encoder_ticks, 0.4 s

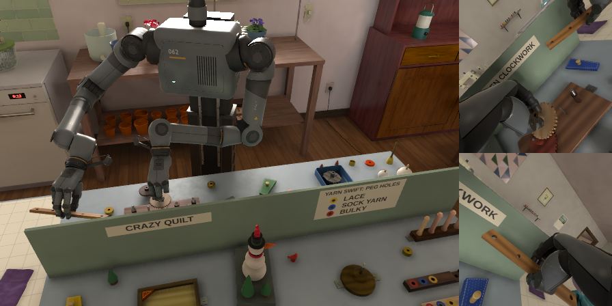R joints -2 51 -10 106 -160 27 -148, 591 -279 149, 51 3 -86, 86 8 51, 19, tips 17 29 123, 25 65 124, 6 65 125, -14 43 56. L joints 9 2 -60 102 -28 -95 69, 423 -56 111, -1 4 -100, -98 -20 0, 9, tips 17 -35 124, 25 -60 124, 6 -60 125, -14 -43 56. Torso joints 755. Base. Camera 1196 339 913, -79 -15 -60, -20 98 1
2026,2629,1930,3254,222,2353,360,19,17,29,123,25,65,124,6,65,125,-14,43,56,2147,2069,1364,3211,1729,966,2830,9,17,-35,124,25,-60,124,6,-60,125,-14,-43,56,755,0,0,2048

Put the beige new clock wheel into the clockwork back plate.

2026,2629,1930,3254,222,2353,360,5,20,50,116,24,53,121,6,53,120,-13,43,56,2142,2072,1361,3199,1727,980,2839,0,19,-48,119,24,-52,122,6,-54,122,-13,-43,56,755,0,0,2048
